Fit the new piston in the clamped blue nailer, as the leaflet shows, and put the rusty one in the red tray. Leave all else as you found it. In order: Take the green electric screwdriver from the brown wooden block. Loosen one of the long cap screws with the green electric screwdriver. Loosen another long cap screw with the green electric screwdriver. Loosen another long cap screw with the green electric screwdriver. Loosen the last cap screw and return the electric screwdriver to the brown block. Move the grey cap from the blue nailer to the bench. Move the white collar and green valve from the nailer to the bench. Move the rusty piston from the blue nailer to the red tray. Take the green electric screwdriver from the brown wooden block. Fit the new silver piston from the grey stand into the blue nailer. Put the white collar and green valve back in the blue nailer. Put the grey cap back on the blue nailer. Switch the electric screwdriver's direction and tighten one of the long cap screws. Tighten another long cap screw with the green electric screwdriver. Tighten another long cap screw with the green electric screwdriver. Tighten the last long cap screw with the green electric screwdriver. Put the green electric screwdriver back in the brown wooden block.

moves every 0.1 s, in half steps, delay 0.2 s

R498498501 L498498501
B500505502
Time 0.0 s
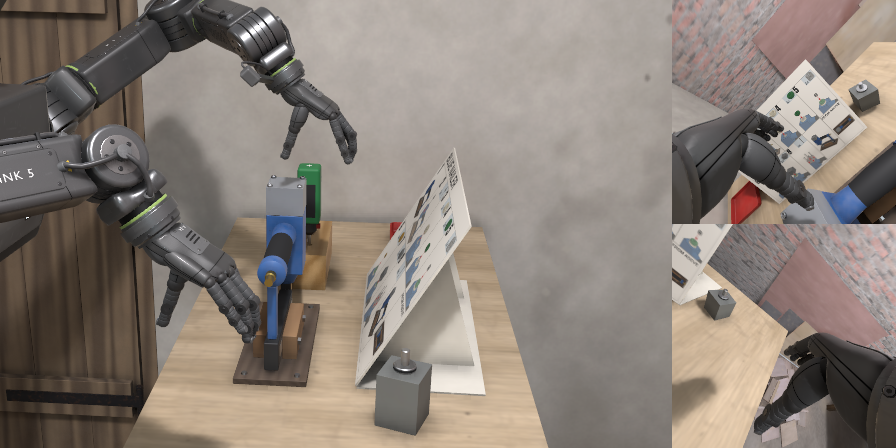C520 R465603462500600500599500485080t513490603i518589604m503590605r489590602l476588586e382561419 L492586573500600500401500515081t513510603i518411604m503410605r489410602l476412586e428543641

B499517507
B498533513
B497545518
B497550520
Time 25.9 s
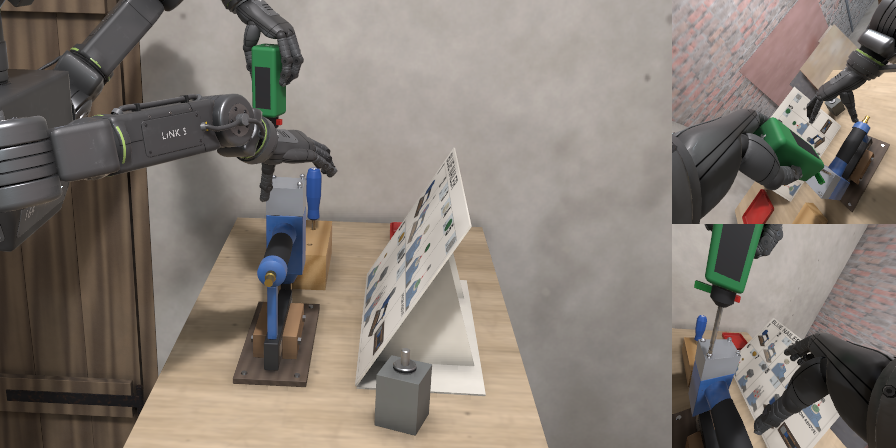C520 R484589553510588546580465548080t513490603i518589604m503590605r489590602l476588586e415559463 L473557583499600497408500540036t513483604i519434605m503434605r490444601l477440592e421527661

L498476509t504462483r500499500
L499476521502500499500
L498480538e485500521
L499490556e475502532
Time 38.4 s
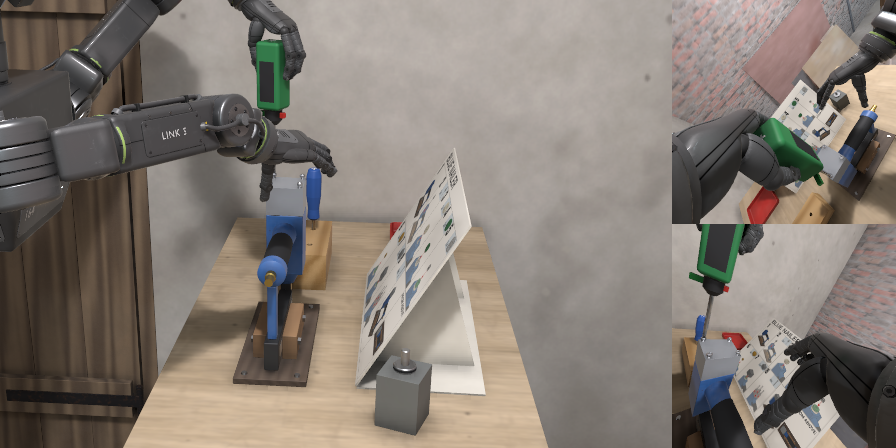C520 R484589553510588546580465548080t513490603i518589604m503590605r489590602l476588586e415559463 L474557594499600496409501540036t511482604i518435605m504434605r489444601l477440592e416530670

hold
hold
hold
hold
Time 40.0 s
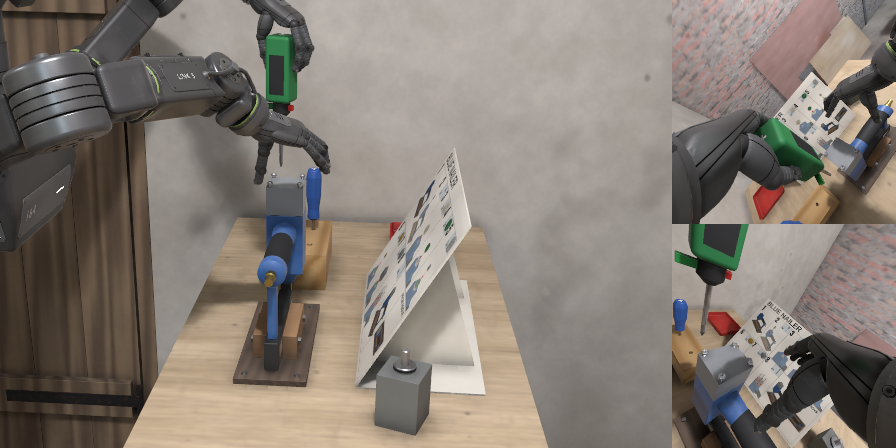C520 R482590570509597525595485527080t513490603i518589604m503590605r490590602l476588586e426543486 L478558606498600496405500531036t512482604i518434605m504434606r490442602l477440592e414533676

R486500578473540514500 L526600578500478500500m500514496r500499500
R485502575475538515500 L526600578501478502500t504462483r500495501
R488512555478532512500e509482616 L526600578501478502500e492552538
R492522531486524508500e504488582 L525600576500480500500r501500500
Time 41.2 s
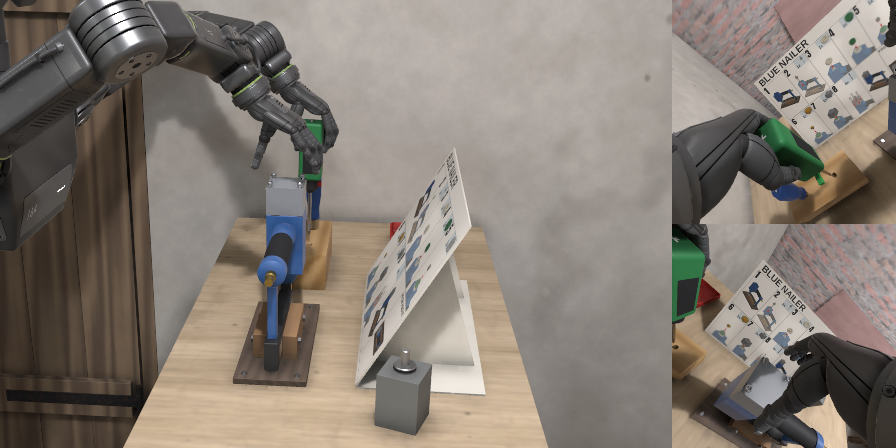C520 R480593588500600500600500493080t513490603i518589604m503590605r490590602l476588586e431533518 L488599633498600496400499506036t512483604i517435605m503434606r490444603l477440592e411555690

Lr500502499
Lt503463484r500504499
hold
Lr501501500
R495498497 L497496497r500498501
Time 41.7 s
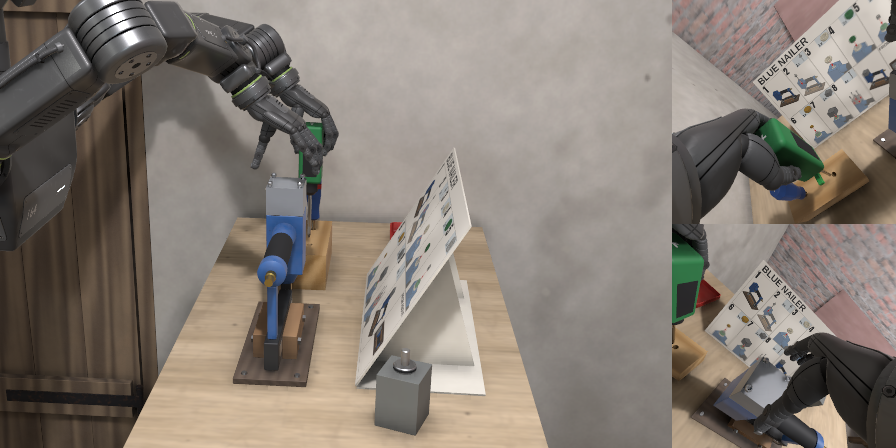C520 R480593588500600500600500493080t513490603i518589604m503590605r490590602l476588586e431533518 L488599634498600496400499506036t512483604i517435605m503434606r489444601l477440592e411555690

hold
hold
R497498497 L497496497
hold
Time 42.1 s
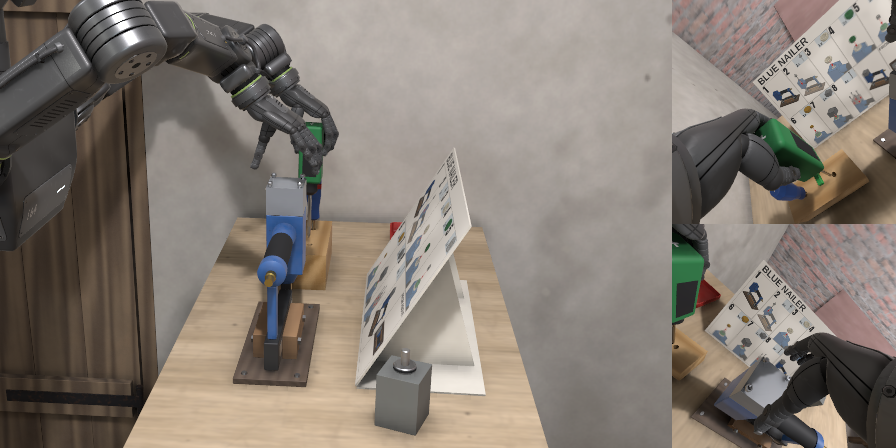C520 R479593587500600500600500493080t513490603i518589604m503590605r490590602l476588586e431533518 L488599633498600496400499506036t511482604i517435605m503434606r489443602l477440592e411555690

hold
L496496495
L495498491501500498500
L494498485
L494500485501500496500
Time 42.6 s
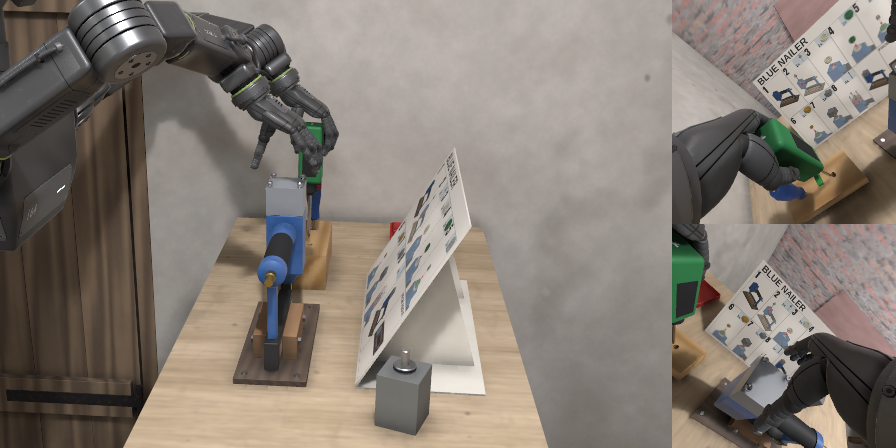C520 R479593587500600500600500493080t513490603i518589604m503590605r490590602l476588586e431533518 L488599633499600496400499506036t510482604i518435605m503434606r489443602l477440592e412555690

L495504489501500498500
L496508493
L497510497e507516502
L497512497
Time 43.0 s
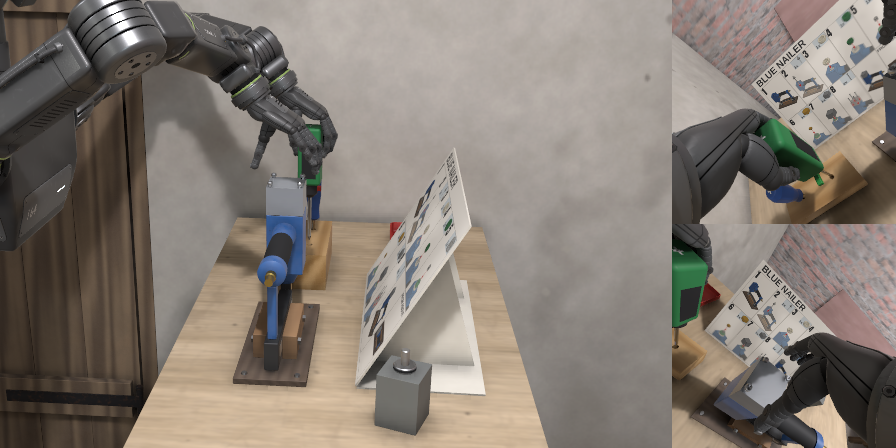C520 R479593587500600500600500493080t513490603i518589604m503590605r490590602l476588586e431533518 L488600631500600496400500506036t510482604i518435605m503434606r489443602l477440592e412555690

L498512499t506463484r501500500
L498512499
L497510497
L497508497
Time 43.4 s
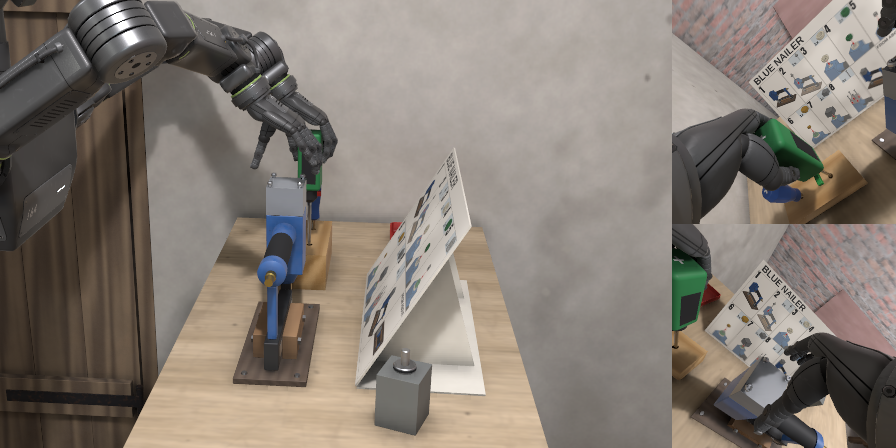C520 R479593587500600500600500493080t513490603i518589604m503590605r490590602l476588586e431533518 L488603631500600497400500506036t511482604i518434605m503434606r490443602l477440592e413557690

hold
hold
hold
hold
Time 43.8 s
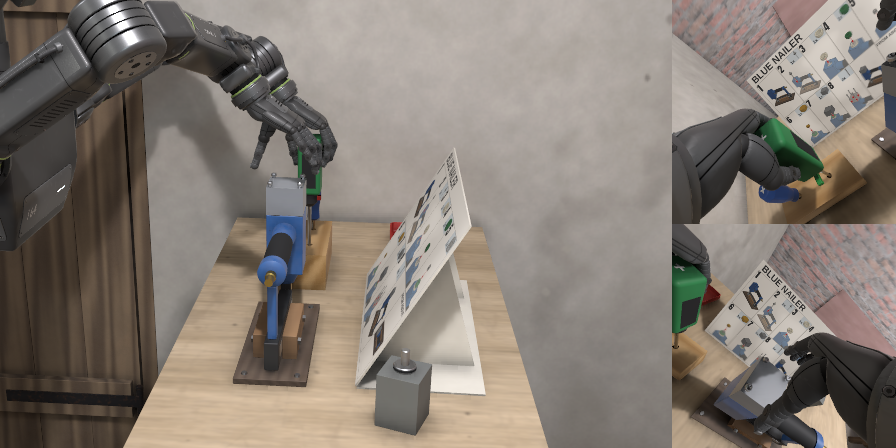C520 R479593587500600500600500493080t513490603i518589604m503590605r490590602l476588586e431533518 L488604631500600497400500506036t511482604i518434605m503434606r490443602l477440592e413557690

R497510497t500504501i500496501m500496500r500496500l500497502
R497524497i500495501m500495500r500495500
R498536499i500494501m500495500r500495500l500497502
R498540499t500507500i500495500m500495500r500495500l500496502
R498540499t500506500i500495500m500495500r500495500l500496502
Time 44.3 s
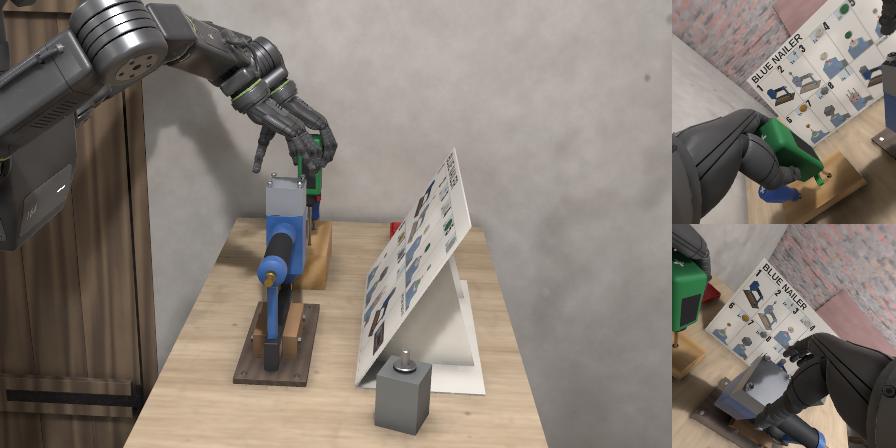C520 R479596587500600500600500493078t513493604i518584605m503585605r490585602l476585587e432535518 L488604631500600497400500506036t511482604i518434605m503434606r490443602l477440592e413557690

R497538497t500505500i500496500m500495500r500495500
R495530497t500505500i500495500m500495500r500495500l500497501
R498520499t500506500i500495500m500495500r500495500l500497501
R498512499i500496500m500495500r500495500
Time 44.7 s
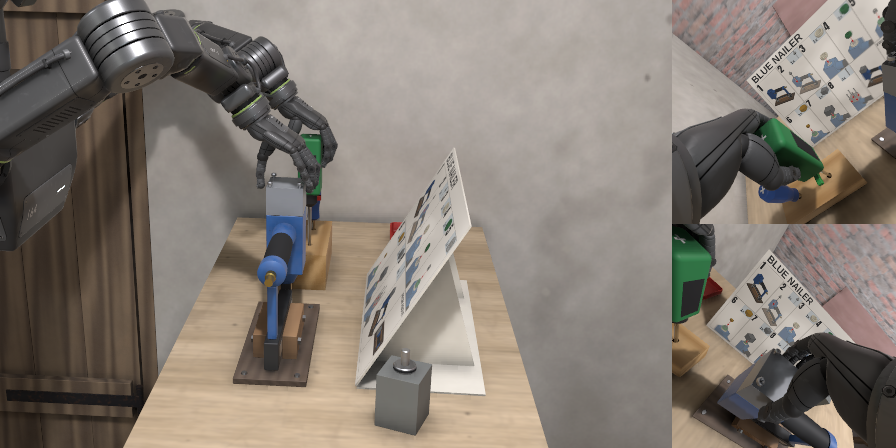C520 R479603587500600500600500493066t513500604i518578605m503579605r490579602l476581590e433537519 L488604631500600497400500506036t511482604i518434605m503434606r490443602l477440592e413557690

Rt500505500i500501500m500495500r500495500l500495502
Rt500505500m500495500r500495500l501490502
Rt500505500i500497500m500499500r500499500l501494501
Rt500516499i500491500m500497500r500498500
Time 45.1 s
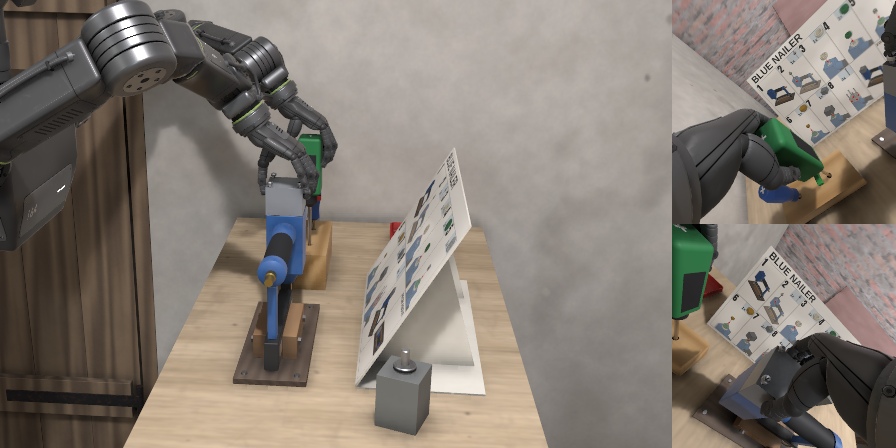C520 R480604587500600500600500493058t513505604i518577605m503575605r490575602l477575592e434538519 L488604631500600497400500506036t511482604i518434605m503434606r490443602l477440592e413557690

Rt501526497i500486500m500494500r500497500
Rt501528495i500486499m500492499r500496500
Rt502529495i500484499m500490499l500499500
Rr500495500l500498500
Rt501528495
hold
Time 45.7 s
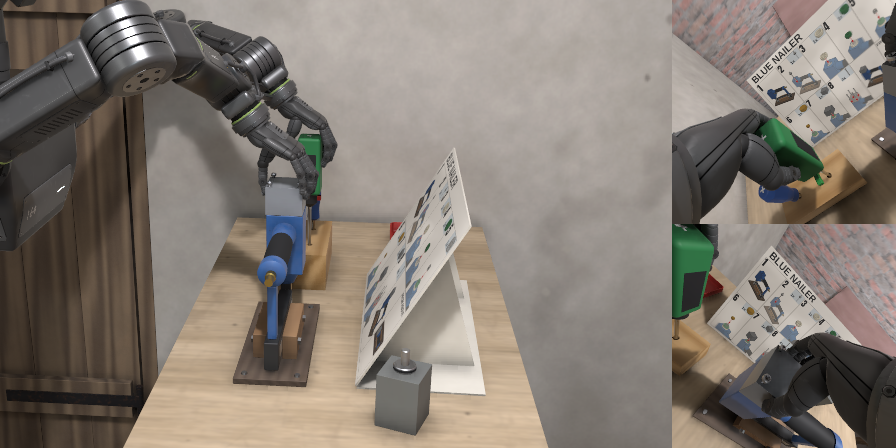C520 R479604587500600500600500494054t513507605i518574605m503574605r489575602l477570592e434538519 L488604631500600497400500506036t511482604i518434605m503434606r490443602l477440592e413557690

hold
R497492497 L496516499
R497480497 L496536499
R498452499e487480497 L496554499
R493424498e478470496 L498560499
R475404499e465452495 L496554499
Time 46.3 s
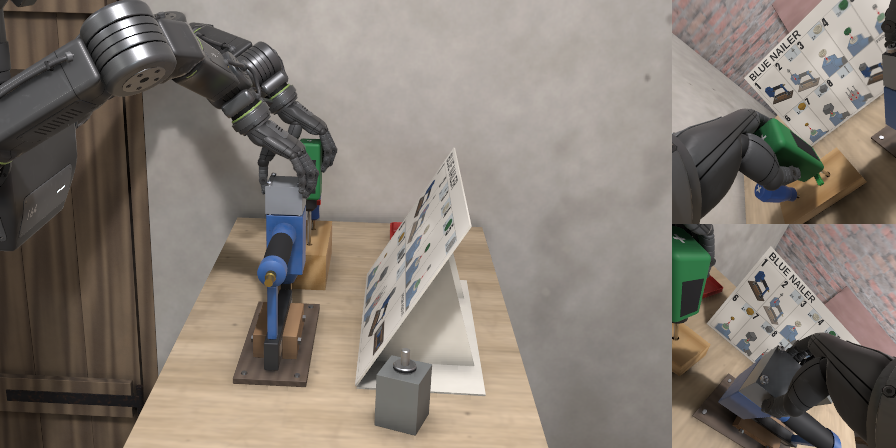C520 R480602587500600500600500494054t513507605i518574605m503574605r489574602l477570592e433537518 L488609631500600497400500506036t511482604i518434605m503434606r490443602l477440592e413559691

R449404497e451438495 L495542497
R414426497e440430494 L495526497e507518502
R385462496e429426499 L495514497e505520503
R376510494500500500500e439440506 L498504499
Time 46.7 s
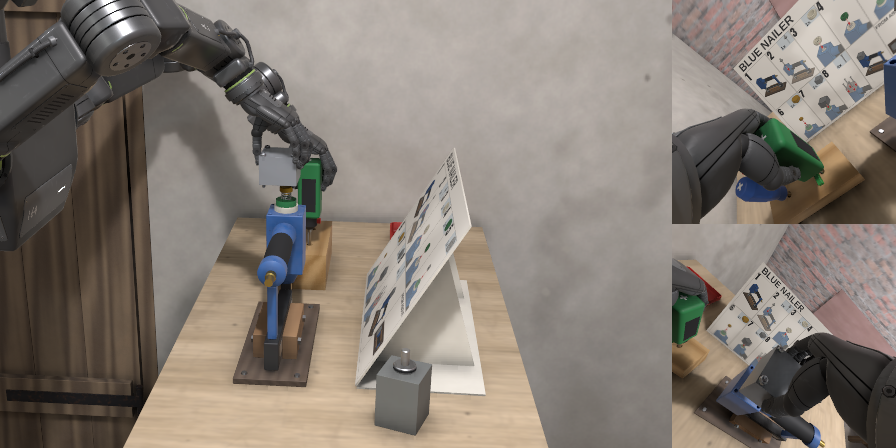C520 R474588587500600500600500493054t513507605i518574605m503574605r489574602l477570592e426528517 L488617631500600497400500506036t511482604i518434605m503434606r490443602l477440592e414562691

R389556495e463464516
R417596494e502502522
R449624495e532528533
R470640496e547546543
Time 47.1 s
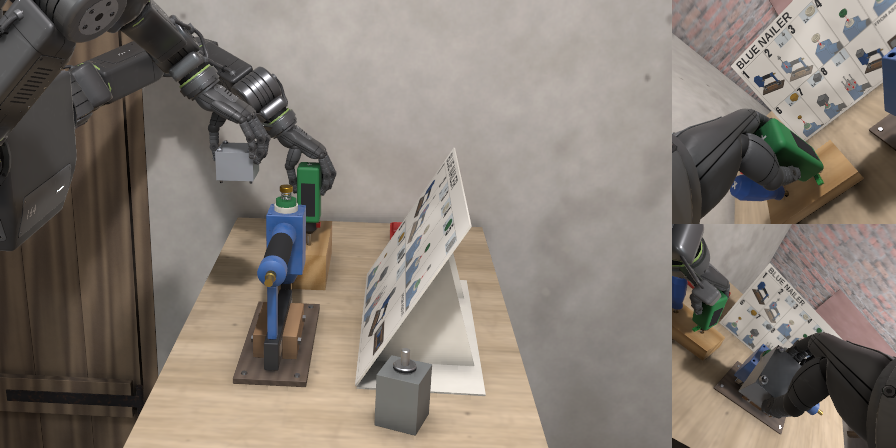C520 R457594587501600500600499494054t513507605i518574605m503574605r489574602l477570592e419521519 L488618632500600497400501506036t511482604i518434605m503434606r490443602l477440592e415564691

R479646498e562566543
R481648497e579596532
R482646497e592628516
R484646496e593656506 Lt506463484m501515496r499500500
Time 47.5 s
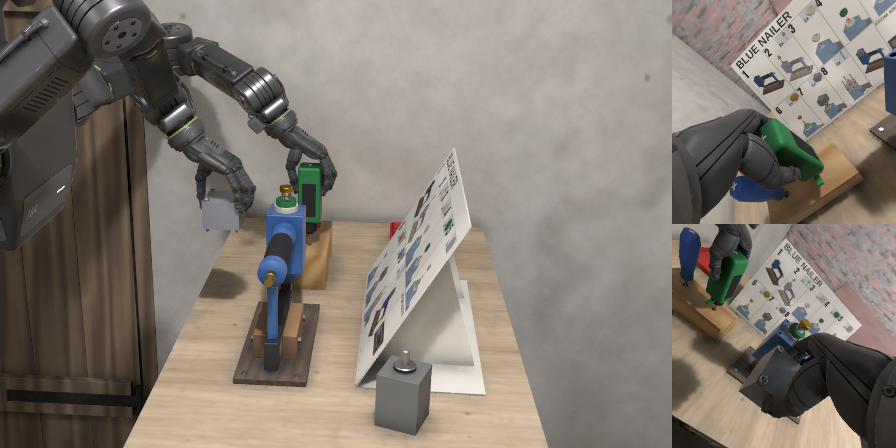C520 R453616587500600499600500493054t513507605i518574605m503574605r489574602l477570592e428530525 L488618632500600497400500506036t511482604i518434605m503434606r490443602l477440592e415564691

R485646498e583672500
R485638498e565672497
R485622500501500498500t499528495i499484499r501495500e546658496
R489592499e529620492
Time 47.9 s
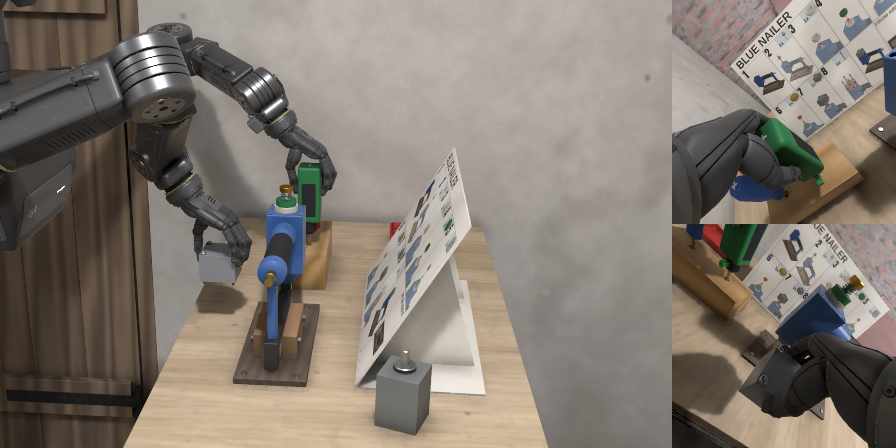C520 R452639587499600499600501494054t513507605i518574605m503574605r489574602l477570592e442555526 L488618631500600497400500506036t512482604i518434605m504434606r489444602l477440592e415564691

R493564498
R495540497
R497526497
hold
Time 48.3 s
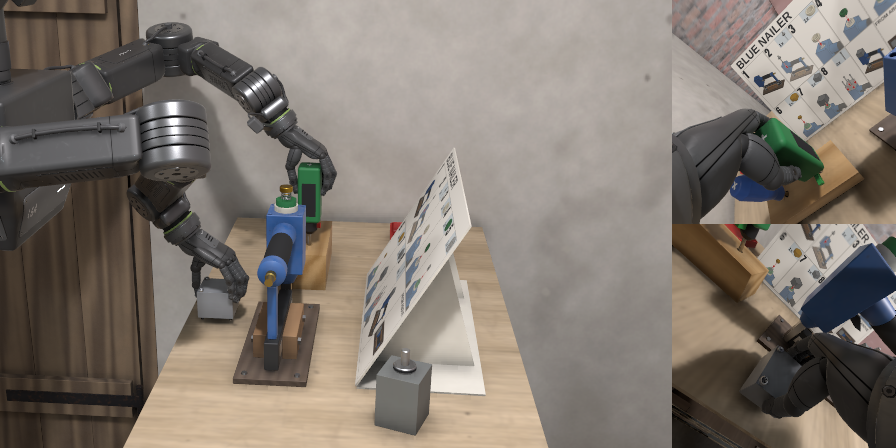C520 R451652587500600500600500493054t512507605i517574605m503574605r490574602l477570592e445570526 L488618631500600497400500506036t512482604i518434605m504434606r489444602l477440592e415564691

hold
hold
hold
R498500499t500515499i500492500m500495500r500498500 L497498497t502480495i500513498m500508499
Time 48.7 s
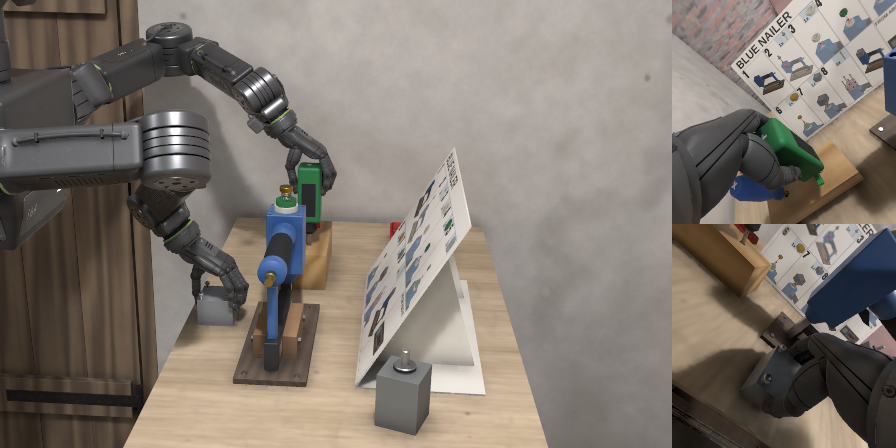C520 R451654587500600500600500493054t512507605i517574605m503574605r490574602l477570592e445572526 L488618632500600497400500506036t512482604i518434605m504434606r489444602l477440592e415564691

Rt499500500i500499500m500499500r500499500 Lt499500500i500501500m500501500
Rt500499500i500501500m500501500r500501500l500501500 Lt500501500i500499500m500499500r500499500l500499500
R497500497t500499500i500502500m500502500r500502500l500502500 Lt500501500i500498500m500498500r500498500l500498500
Rt500499500i500502500m500503500r500503500l500503500 Lt501500500i500498500m500498500r500497500l500497500
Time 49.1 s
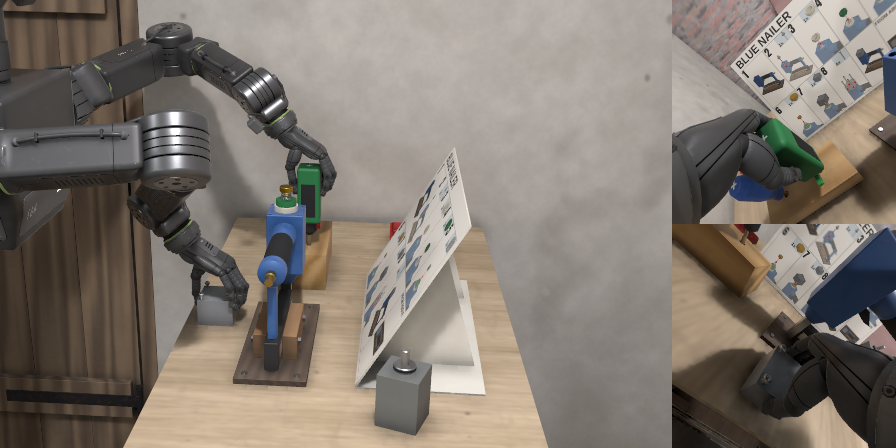C520 R451654587500600500600500493057t512505605i517575605m503575605r490575602l477570592e445572526 L488618631500600497400500506039t512485604i518434606m504433606r489443602l477440592e415564691

Rt500498500i500503500m500503500r500503500l500503500 Lt500501500i500497500m500497500r500496500l500496500
Rt500492500i500507500m500507500r500507500l500510498 Lt501510500i500492500m500493500r500488500l500489500
Rt500493500i500505500m500504500r500504500 Lt501513500i500489500m500489500r500484500l501488500
Rt500496500i500502500m500502500r500502500 Lt501511500i500492500m500492500
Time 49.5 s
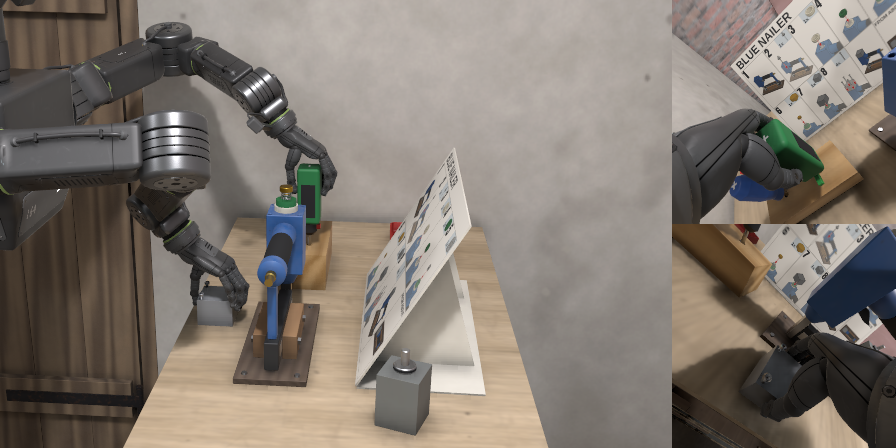C520 R450654587500600500600500493064t512502605i517579605m503579605r489579602l477575591e445572526 L488618631500600497400500506046t512487604i518429606m504429606r489438602l477434592e415564691

Lt500505500i500498500m499497500r501492500
Lt500501500i500502500m499502499l500498500
Ll499497499
Lt500499500
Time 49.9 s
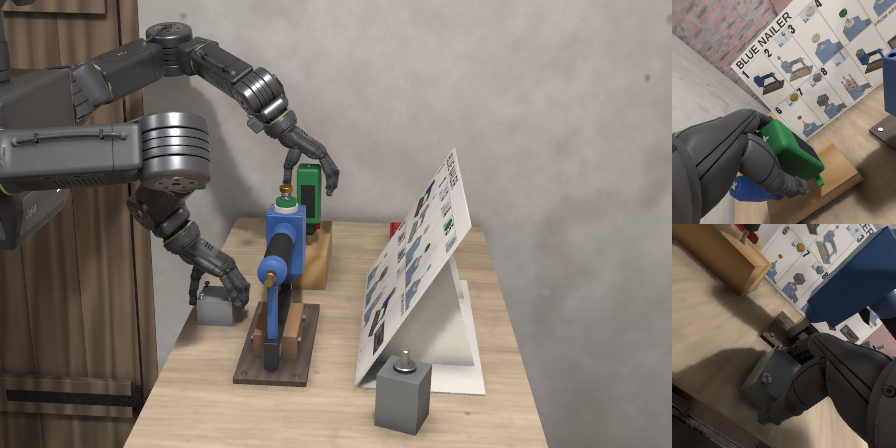C520 R450654587500600500600500493071t512497605i517581605m503581605r489581602l477581589e445572526 L488618631500600497400500506063t513498605i518423606m503422606r490424602l477425592e415564691

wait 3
R498492499
R498478499
R498452499e496462493 L498488499
R500420500e487422497 L498468499
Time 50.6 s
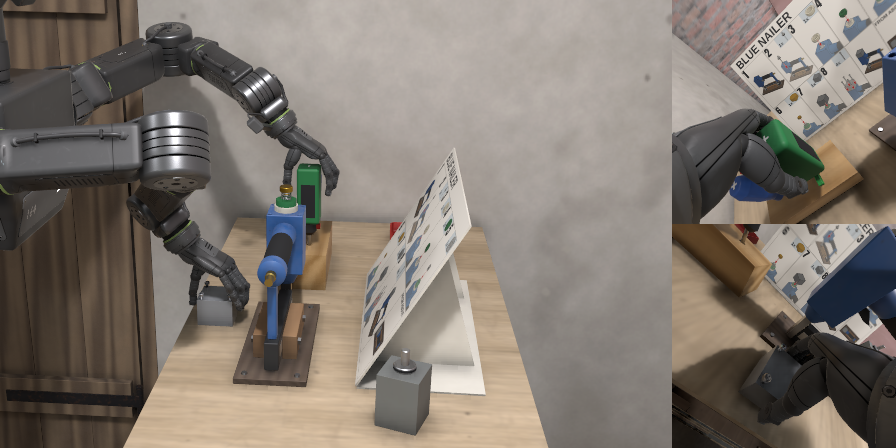C520 R450654587500600500600500493071t512498605i517581605m503581605r489581602l477581589e445571525 L488618631500600497400500506061t513497604i518424606m503424605r490424602l477425592e415564691

R502392499e473378501 L498442499
R504370499e453344502 L498416499
R506356498e432328502 L494398502502504499500
R506350498e423340492 L489388505502508499500
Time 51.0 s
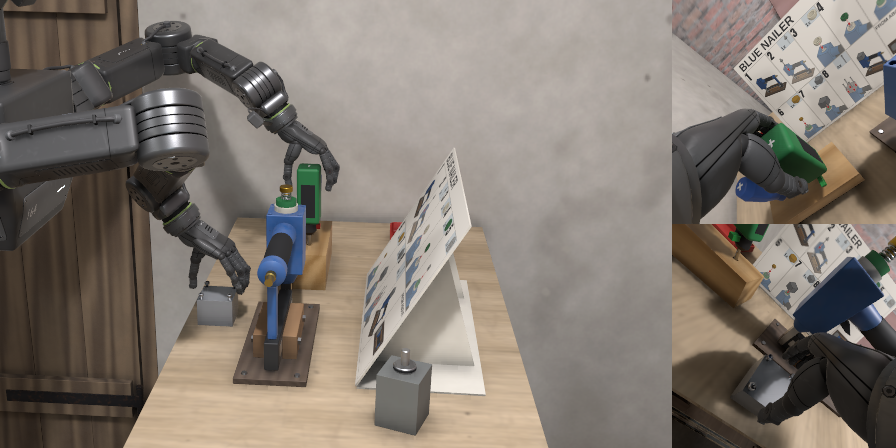C520 R451642587501600500600499493071t512498605i517581605m503581605r489581602l477582589e442556525 L488613631500600497400500506061t513497604i518424606m503424605r490424602l477425592e414562691

R508346500e427372474 L479382514504516499500
R510346499e434400462 L468382525504522499500
R516348500e432412465 L461392531504524499500
R529354500e439430467 L462408529504522501500
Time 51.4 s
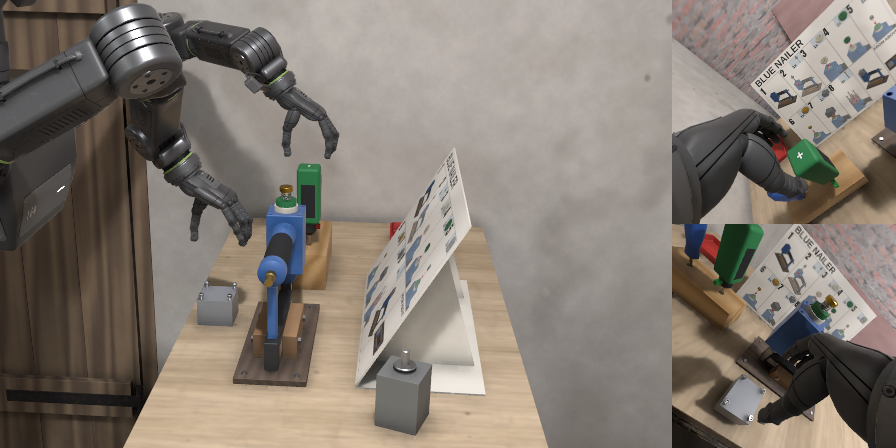C520 R453619587501600500600499493070t512498605i517581605m503581605r489581602l477582589e431533522 L486596633500600498401501511061t513497605i518424606m503424605r490424602l477425592e410558692

R556380501e464460475 L471434522504518501500
R592420502e496498486
R620462500e523524500 L491482505
R632492499e538542510
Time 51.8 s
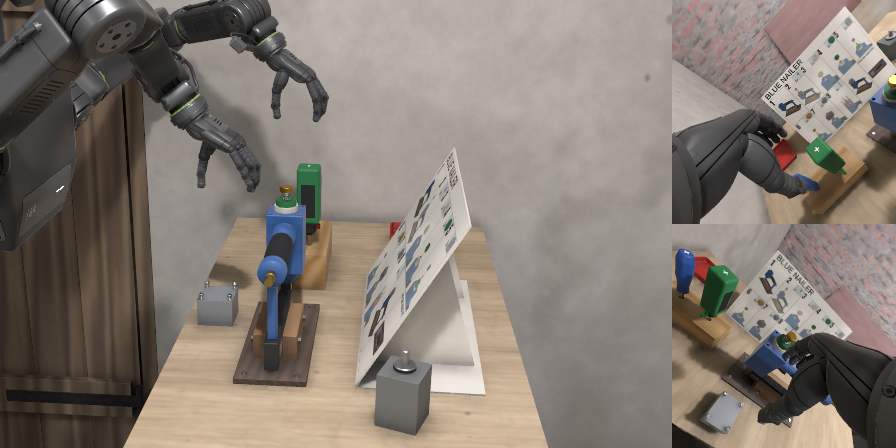C520 R458597587500600500600500493070t512498605i517581605m503581605r489581602l477582589e424525518 L481582638501600500403501522061t513497605i518424606m503424605r490424602l477425592e406557694

R612512499e537542515
R570524497e528534513
R532524497e517522508
R510518497501500498500e510512506
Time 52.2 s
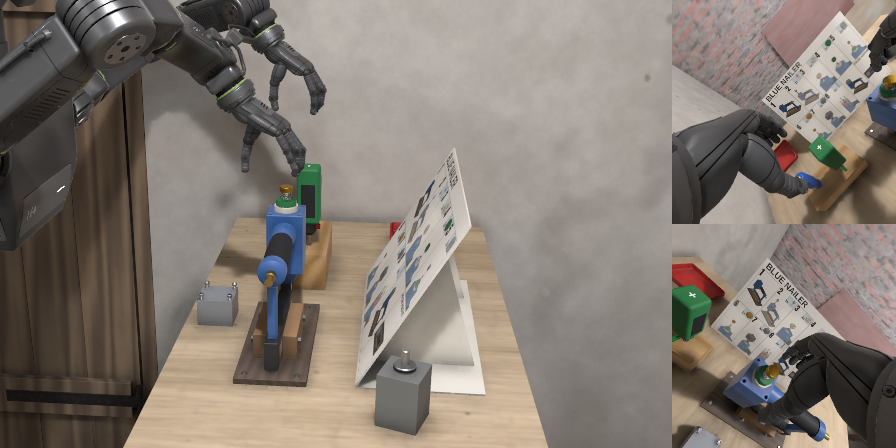C520 R477595587499600500600501494070t512498605i517581605m503581605r489581602l477582589e429531519 L481581638500600500403500524061t513497605i518424606m503424605r490424602l477425592e405557694

L497498497
hold
hold
hold
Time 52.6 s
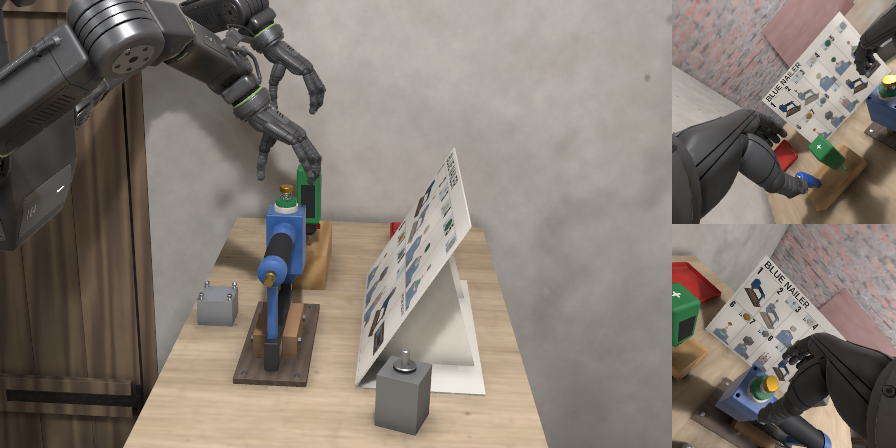C520 R480598587500600500600500494070t512498605i517581605m503581605r489581602l477582589e430532520 L480581638500600500403500524061t513497605i518424606m503424605r490424602l477425592e405557694

hold
R498508499t500504500i500496500m500496500r500495500l500499501
R498518501
R496528501t500504500i500496500m500495500r500495500l500498501
